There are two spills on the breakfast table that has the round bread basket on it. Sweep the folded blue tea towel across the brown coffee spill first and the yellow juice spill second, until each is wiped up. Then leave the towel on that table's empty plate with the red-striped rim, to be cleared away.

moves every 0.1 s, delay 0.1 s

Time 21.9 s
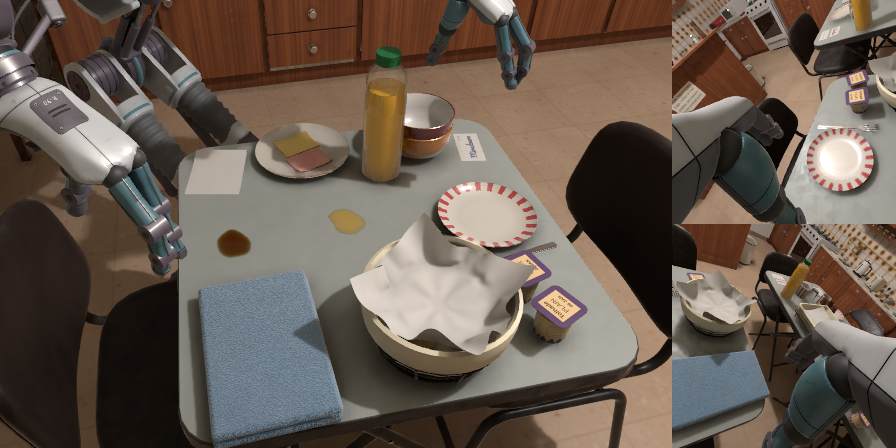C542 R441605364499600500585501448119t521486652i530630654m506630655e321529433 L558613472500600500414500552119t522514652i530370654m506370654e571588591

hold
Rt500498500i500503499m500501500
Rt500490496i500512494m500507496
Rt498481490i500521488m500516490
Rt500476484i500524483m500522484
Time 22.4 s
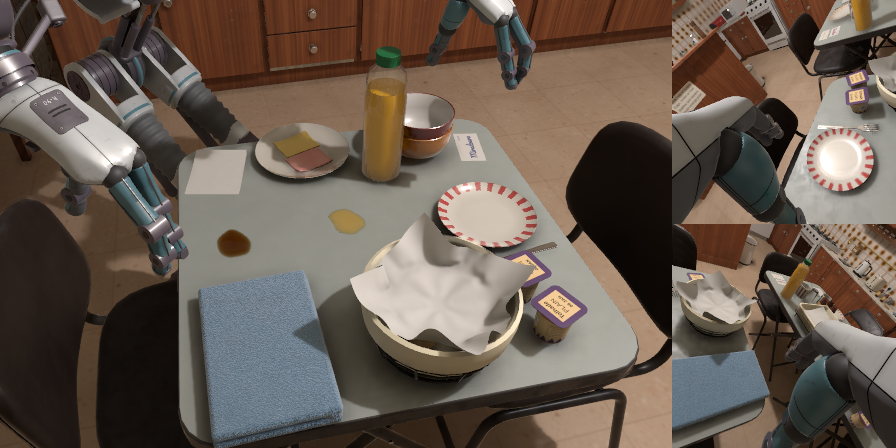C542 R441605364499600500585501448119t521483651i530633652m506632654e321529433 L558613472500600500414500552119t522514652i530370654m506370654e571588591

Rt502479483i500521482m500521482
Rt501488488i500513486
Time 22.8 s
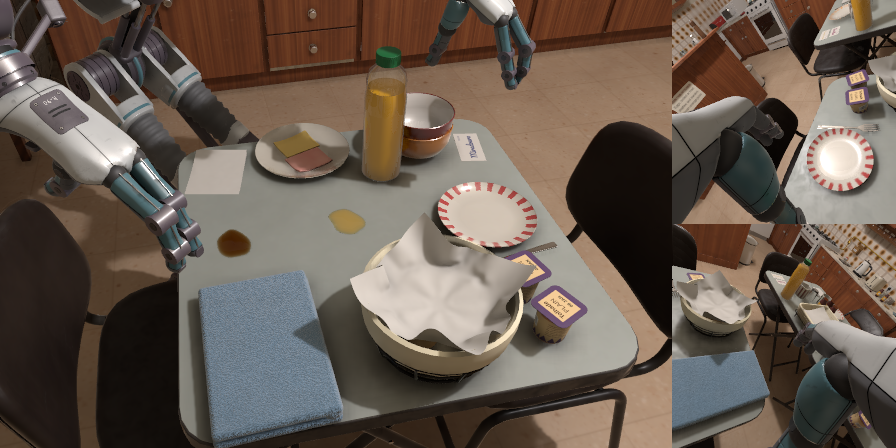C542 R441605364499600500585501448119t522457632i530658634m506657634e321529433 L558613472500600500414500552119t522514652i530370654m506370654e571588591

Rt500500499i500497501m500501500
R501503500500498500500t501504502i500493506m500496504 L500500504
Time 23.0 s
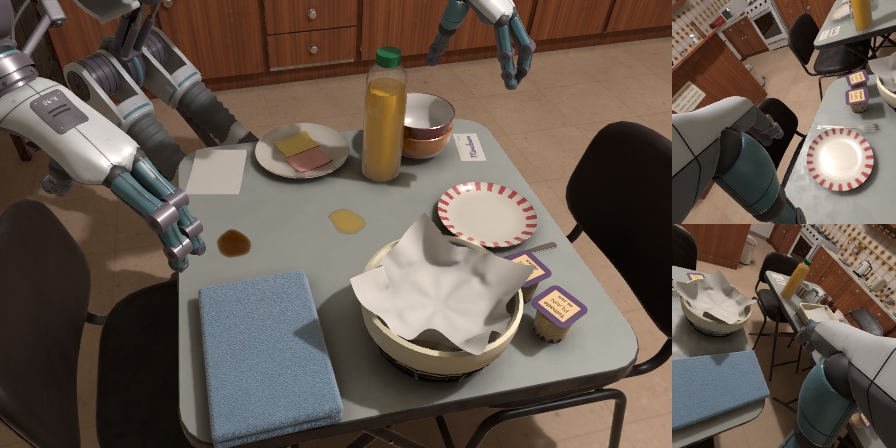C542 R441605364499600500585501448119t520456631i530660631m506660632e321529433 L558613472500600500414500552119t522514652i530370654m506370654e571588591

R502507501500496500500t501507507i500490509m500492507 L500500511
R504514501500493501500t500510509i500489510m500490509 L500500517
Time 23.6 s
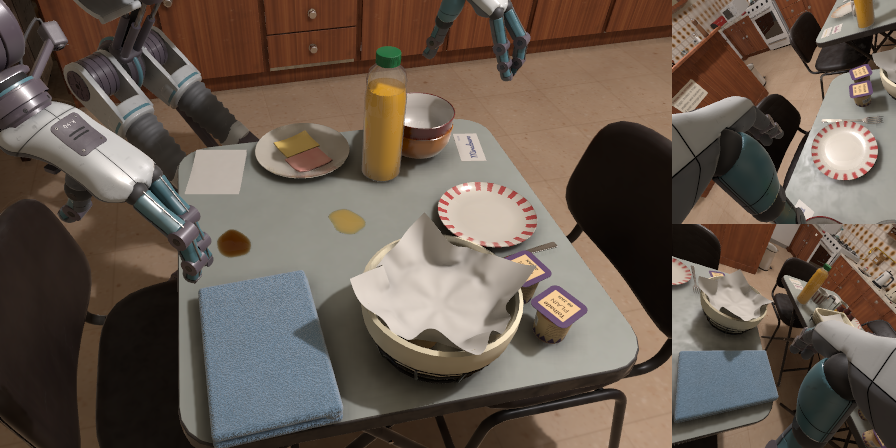C542 R443613365497600501592503461119t521470642i530644644m506646645e322538427 L558613480500600500414500552119t522514652i530370654m506370654e571589599

R515535504500481503500t500501500i500491504m500497500 L500500530e499498530
R518536505500481503500t500491495i500498501m500498502 L500500531e498499531
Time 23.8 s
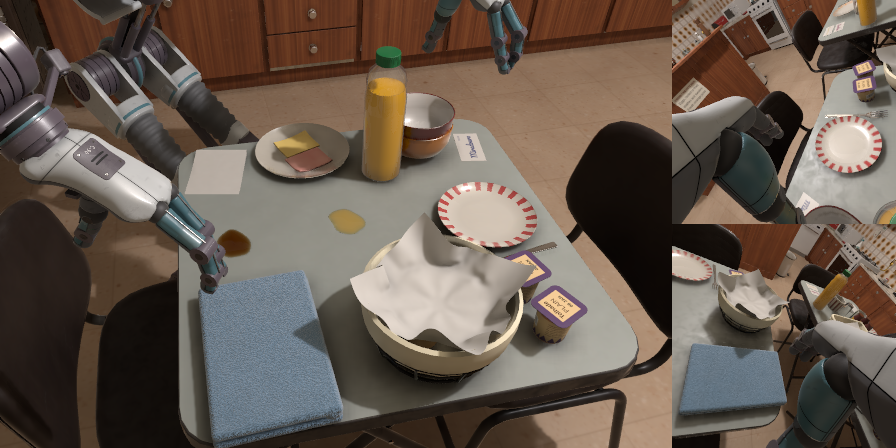C542 R445620365496600501596504473119t522475645i530643646m506644646e324545422 L558613486500600500414500552119t522514652i530370654m506370654e571590605

R521537505500481503500t500495496 L501500532e497500532
R526538506500482503500t500501500 L501501532e496500532
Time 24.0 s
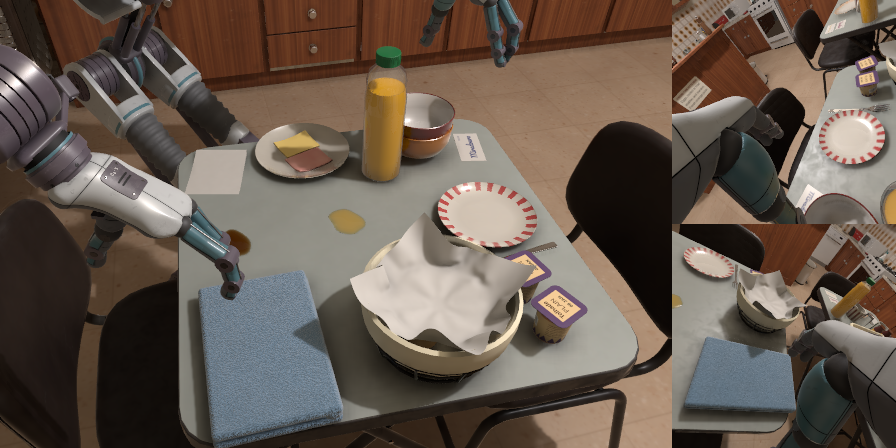C542 R449627366494600500599506486119t522473644i530639647m506642646e327552417 L558613492500600500414500552119t522514652i530370654m506370654e571589612

R531537506500482503500t500504502 L500500532e495500532
R537537508500484504500t500505503i500499500m500499500 L500500531e494499531
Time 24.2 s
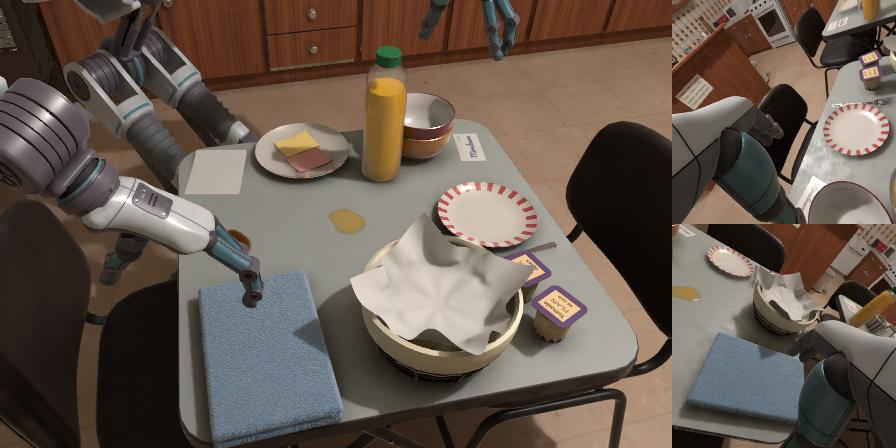C542 R453635367492600500600508499119t522470642i530641647m506642647e331562412 L558613499500600500414500552119t522514652i530370654m506370654e570590618

R541538509500485504500t500514505i500490504m500494502 L500501530e494499532
R540537509499489503500t500499500i500501500m500499500 L501500527
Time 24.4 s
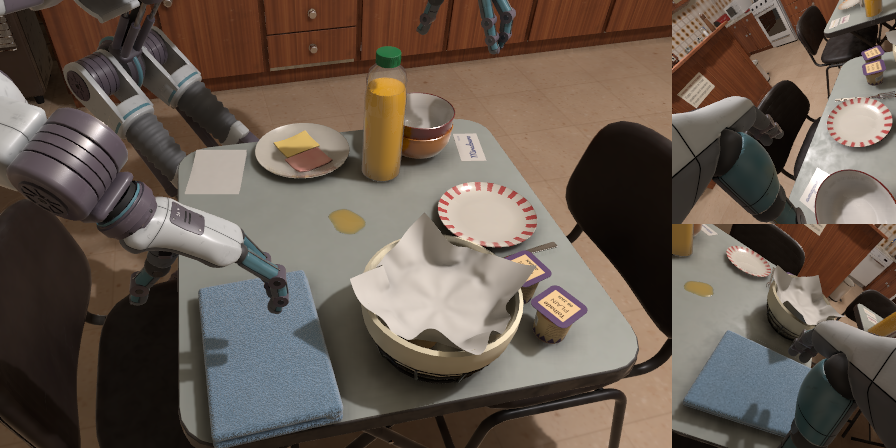C542 R460642369490599499599510511119t521473644i530641647m506642647e338574407 L558613505500600500414500552119t522514652i530370654m506370654e569589625

R536533508499492502500t500497500m500501500 L501500525
R527525506499496501500t500494498m500503499 L500499523
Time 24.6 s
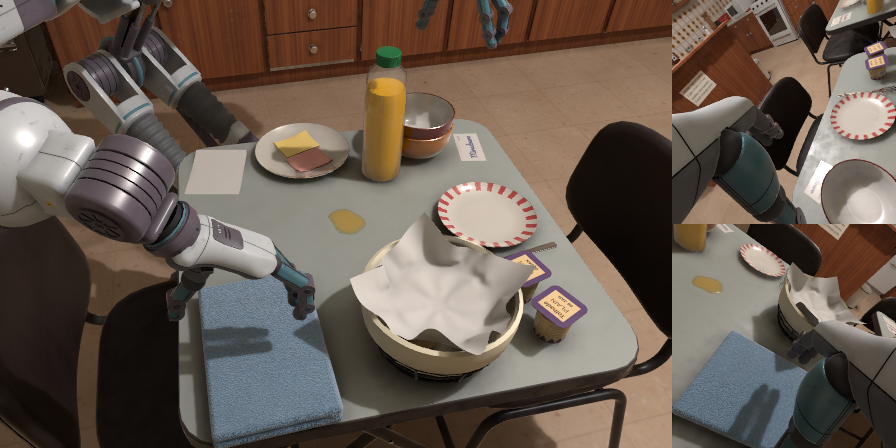C542 R468650371487599498597513520119t521480647i530636649m506639648e346589403 L558614510500600500414500552119t522514652i530370654m506370654e567589631

R519518505499498500500 L499500520
R509510502 L499500514
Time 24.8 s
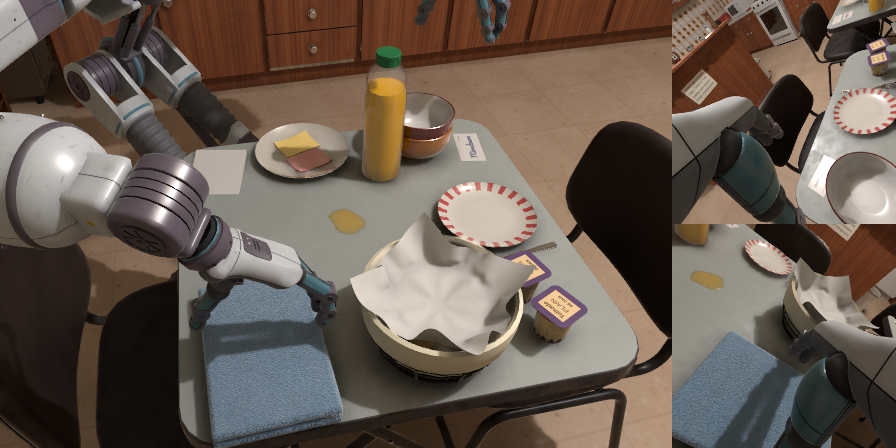C542 R474655372487599497596514524119t521475646i530641647m506641648e352598401 L558613515500600500414500552119t522514652i530370654m506370654e566589636

R504504501
L500500501
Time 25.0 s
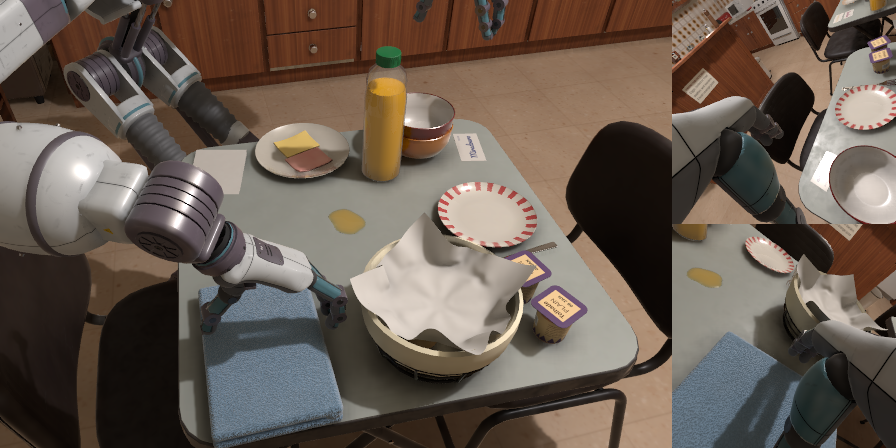C542 R477658373487599497596514524119t521475645i530641647m506642648e354600401 L558613518500600500414500552119t522514652i530370654m506370654e565589640

hold
hold
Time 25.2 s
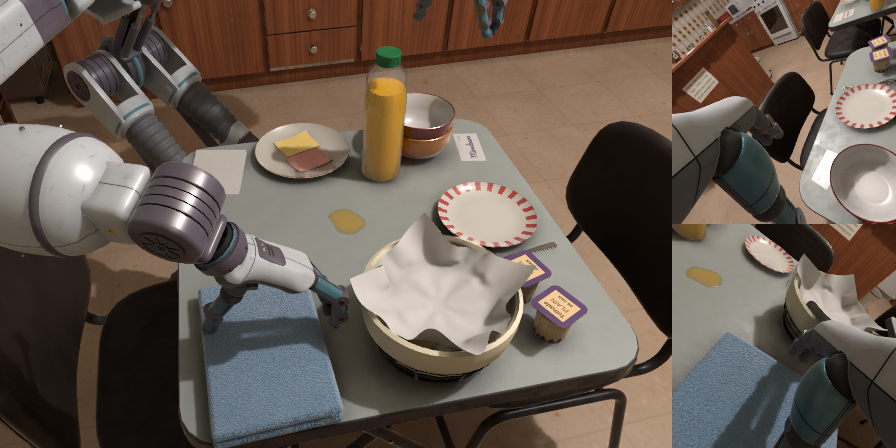C542 R477658373487599496596514524119t522474645i530641647m506642648e354600401 L558613519500600500414500552119t522514652i530370654m506370654e565589640

L500500500
R500500500
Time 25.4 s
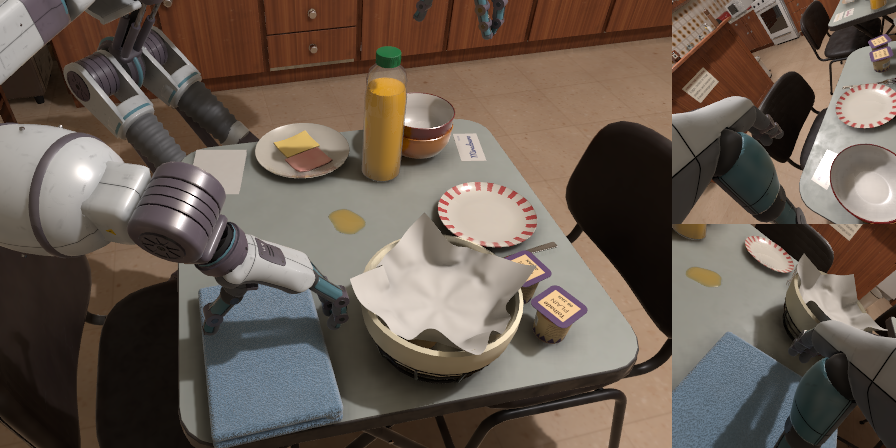C542 R477658373487599496596514524119t522474645i530641647m506642648e354600401 L558613519500600500414500552119t522514652i530370654m506370654e565589640

R499500500
hold
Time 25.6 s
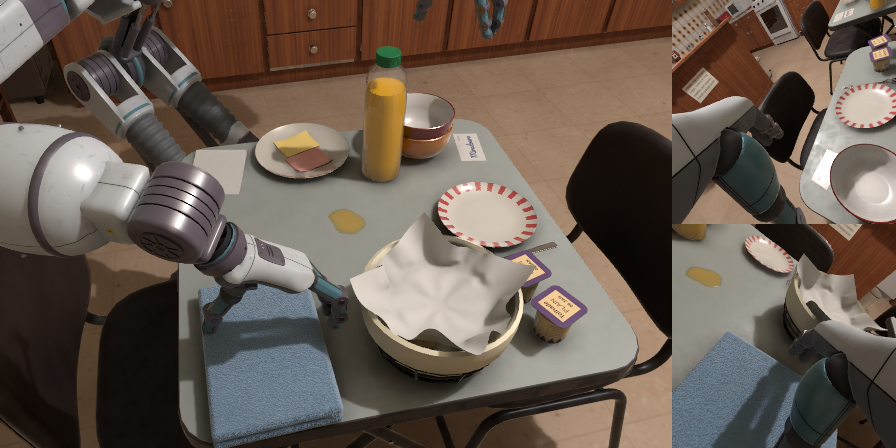C542 R477658373487599496596513524119t522474645i530641647m506642648e354600401 L558613519500600500414500552119t522514652i530370654m506370654e565589640

hold
R500500500
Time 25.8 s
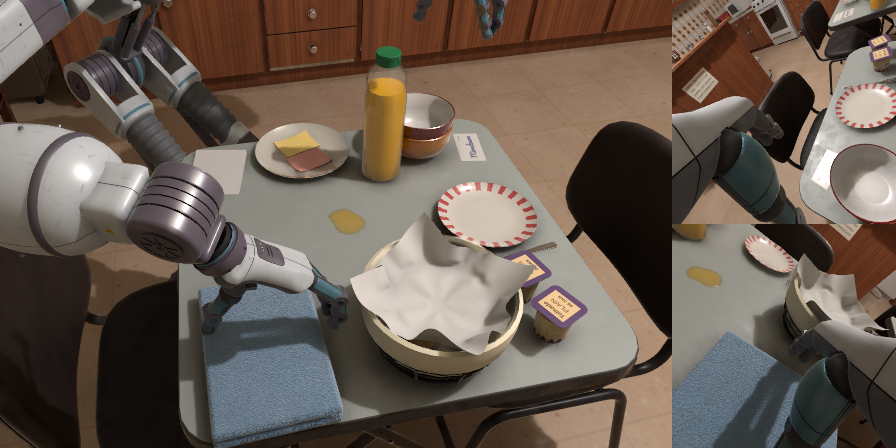C542 R477658373487599496596513524119t521474645i530641647m506642648e354600401 L558613519500600500414500552119t522514652i530370654m506370654e565589640

hold
hold
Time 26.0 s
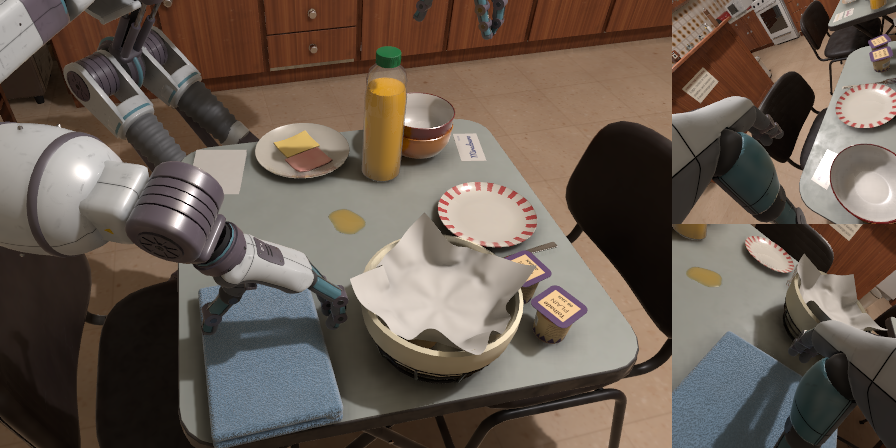C542 R477658373487599496596513524119t521474645i530641647m506642648e354600401 L558613519500600500414500552119t522514652i530370654m506370654e565589640

R501502500
R503509500501499500500
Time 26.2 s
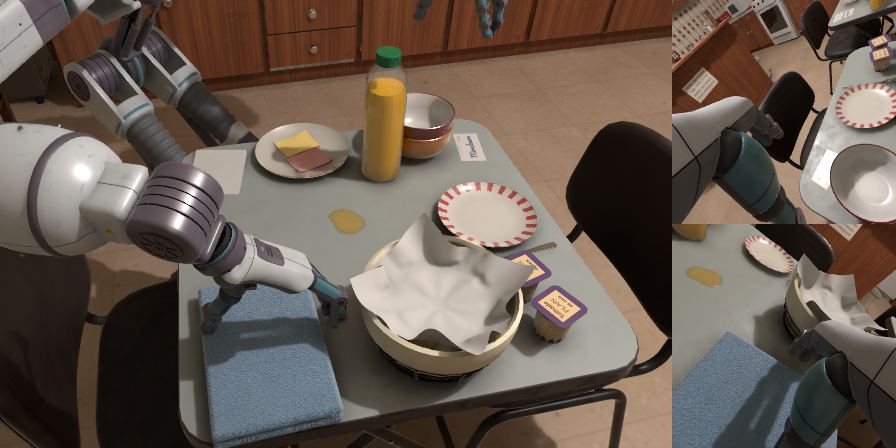C542 R477658373487599496596513524119t521474645i530641647m506642648e354600401 L558613519500600500414500552119t522514652i530370654m506370654e565589640

R505518500
R504524500
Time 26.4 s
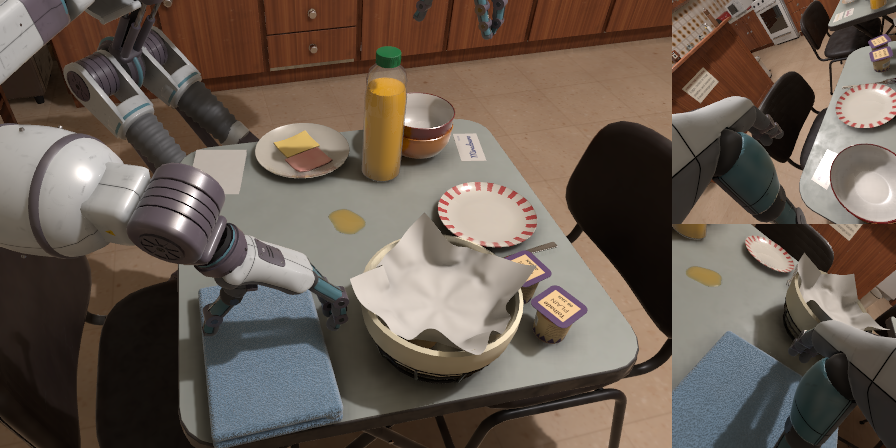C542 R477659373487599497596513524119t521474645i530641647m506642648e354601401 L558613519500600500414500552119t522514652i530370654m506370654e565589640

R501524500
R499521500
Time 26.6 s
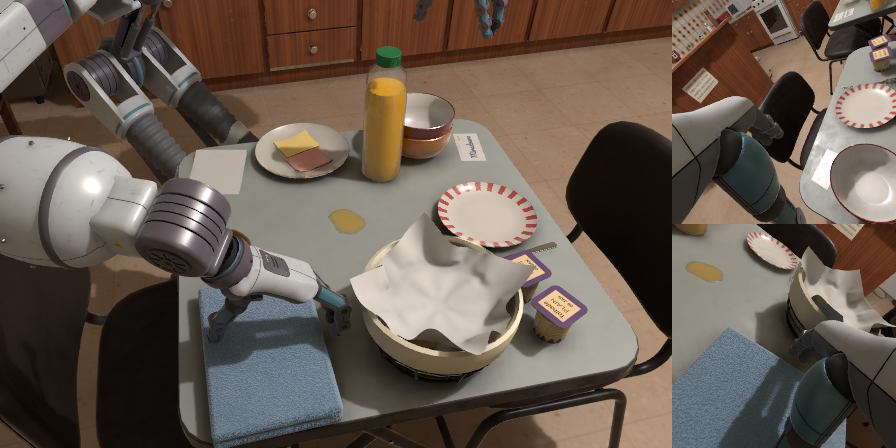C542 R478664373487599497596513525119t521474645i530641647m506642648e355603401 L558613519500600500414500552119t522514652i530370654m506370654e565589640

R499518500
R499514500
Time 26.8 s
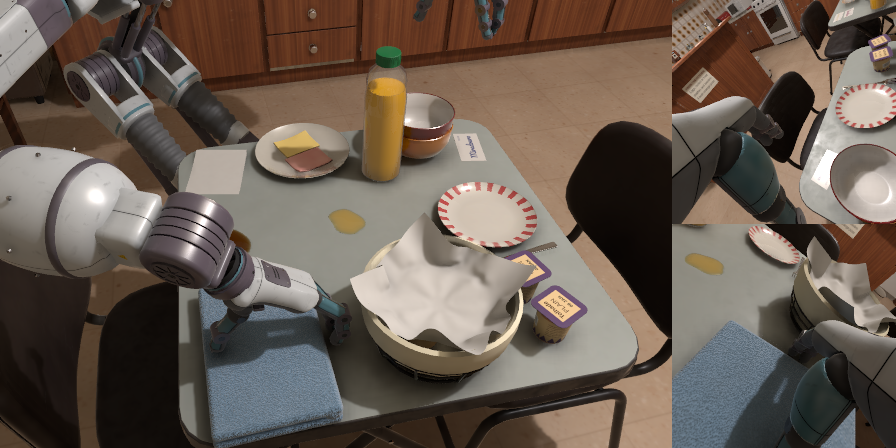C542 R478668373487599497596513525119t521474645i530641647m506642648e355605401 L558613519500600500414500552119t522514652i530370654m506370654e565589640

R499512500500500500500
R499510499
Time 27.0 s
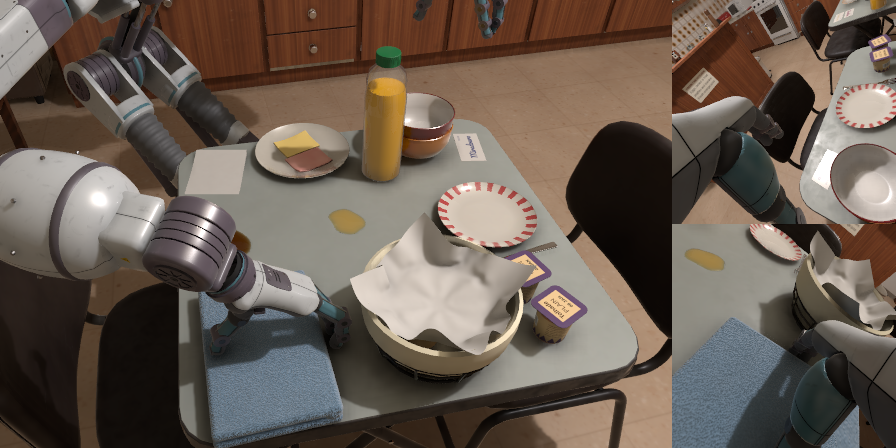C542 R478669373486599496596515524119t521474645i530641647m506642648e356606401 L558613519500600500414500552119t522514652i530370654m506370654e565589640

Rt501501500
hold
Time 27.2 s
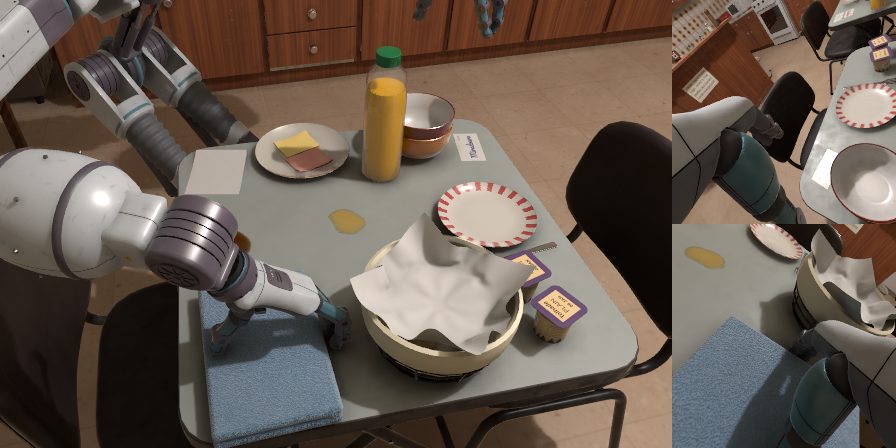C542 R478669373485599496596515524119t521474645i530641647m506642647e356606401 L558613519500600500414500552119t522514652i530370654m506370654e565589640

R499509500
Rt500501501
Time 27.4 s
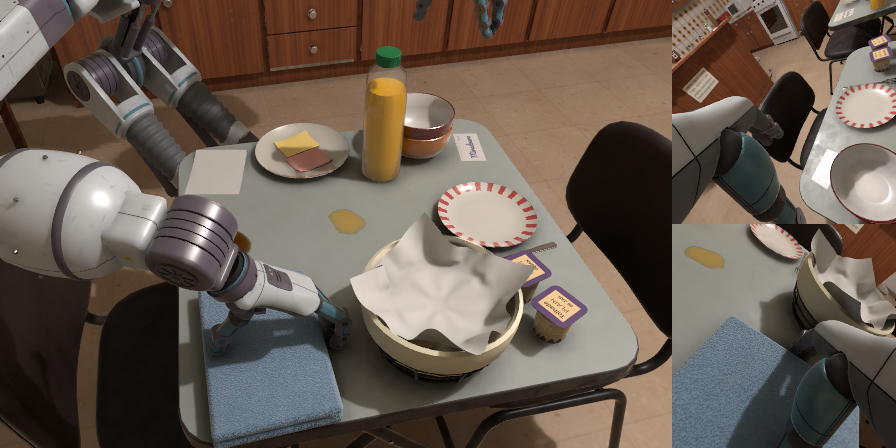C542 R478669373485599496596515524119t522474645i530641647m506642647e356606401 L557613519500600500414500552119t522514652i530370654m506370654e565589640

hold
Ri500498501
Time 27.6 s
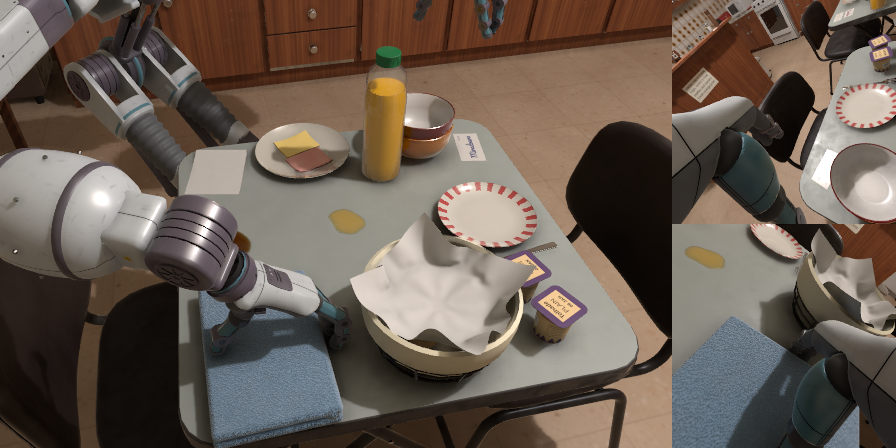C542 R478669373485599496596515524119t521474645i530641647m506642647e356606401 L558613519500600500414500552119t522514652i530370654m506370654e565589640

Rt500505502i500496502m500497502
Rm500499500
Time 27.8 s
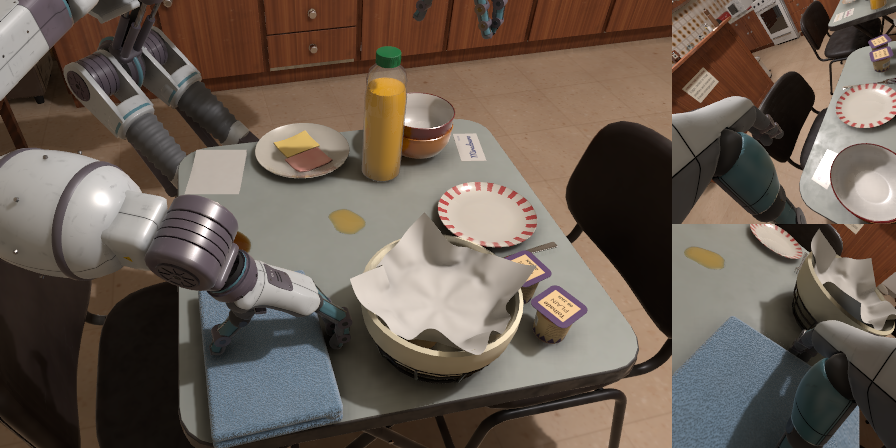C542 R478669373485599496596515524119t521473644i530641647m506641647e356606401 L558613519500600500414500552119t522514652i530370654m506370654e565589640

Rt500519506i500489504m500494501
Rt501534508i500480505m500489502
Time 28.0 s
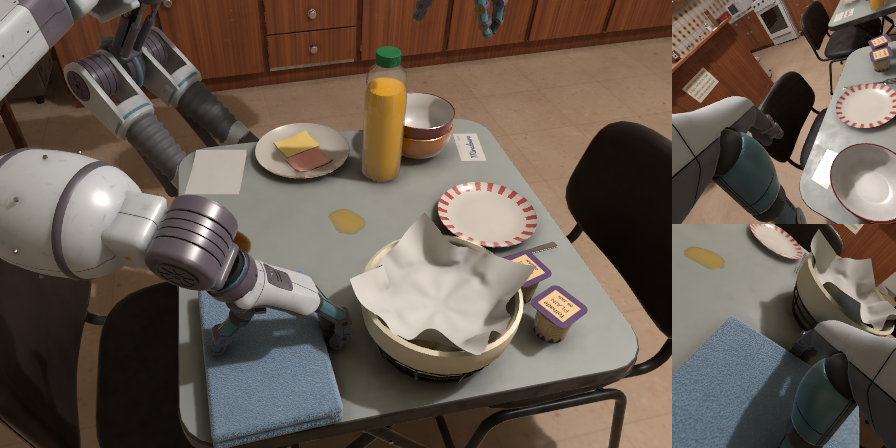C542 R478669373486599496596515524119t521473645i530638649m506641647e356606401 L558613519500600500414500552119t522514652i530370654m506370654e565589640

Rt501542509i499476505m500486503
Rt501541508
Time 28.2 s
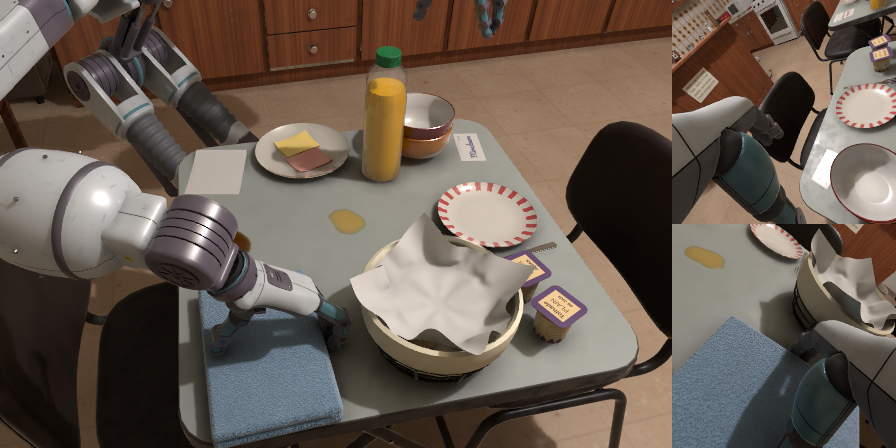C542 R478669373485599496596515524119t521476645i530633650m506636648e356606401 L557613519500600500414500552119t522514652i530370654m506370654e565589640

R499510499t502546507i499474505m500491502
R497510498501499498500t502546505i500474504m500492501
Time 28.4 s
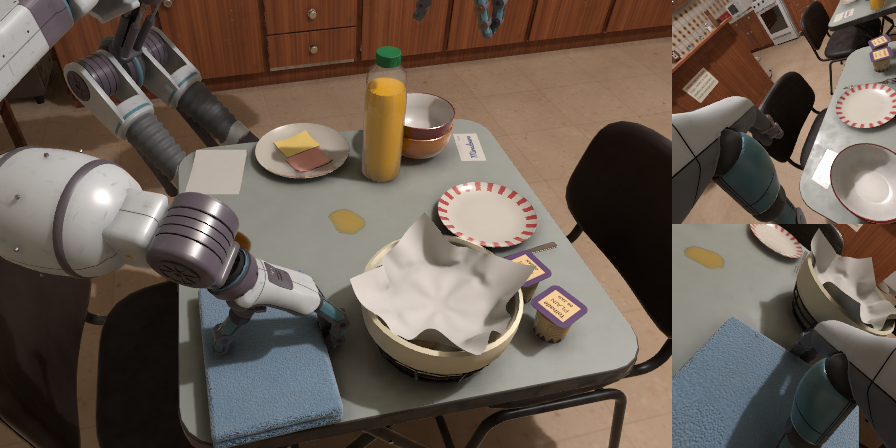C542 R478669373484599496596517524119t520480647i529631651m506632649e357606401 L558613519500600500414500552119t522514652i530370654m506370654e565589640

R495510498t502546505i500474505m500492502
R497511499502499496500t502549505i500479504m500485505
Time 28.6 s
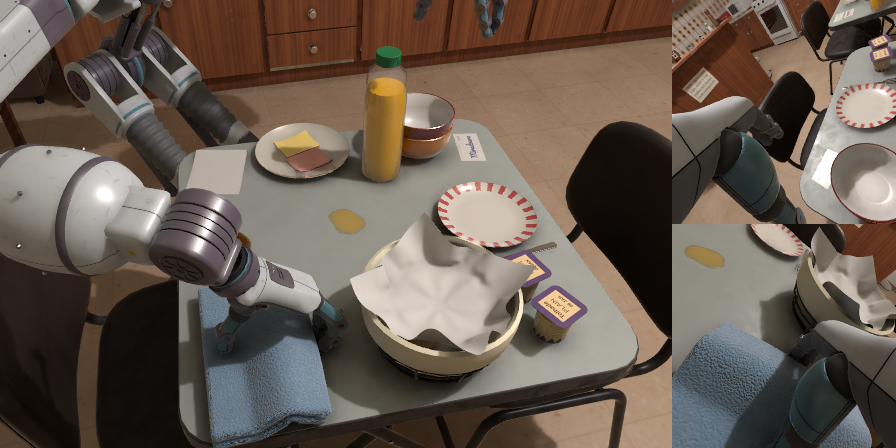C542 R477668372482598495595519524110t520489650i529613654m506625650e357606401 L558613519500600500414500552119t522514652i530370654m506370654e565589640

R499511500502500496500t502540505i500488504m500489505
R499511500502500496500t501513504i500506501m500503502
